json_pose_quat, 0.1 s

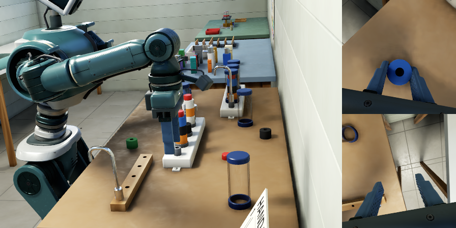R 503 -538 237, 2 0 -100, 1 -100 0, 58. L 333 681 22, 43 23 -87, 49 -87 0, 37. Base. Camera 694 -1429 588, -20 93 -30, 98 18 -8
{"right": {"position": [0.503, -0.538, 0.237], "rotation": [0.002, -1.000, -0.003, -0.010], "gripper": 0.058}, "left": {"position": [0.333, 0.681, 0.022], "rotation": [0.062, -0.937, -0.244, -0.244], "gripper": 0.037}, "base": [0.000, 0.000, 0.000]}

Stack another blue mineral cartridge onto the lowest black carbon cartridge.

{"left": {"position": [0.334, 0.678, 0.029], "gripper": 0.031}}
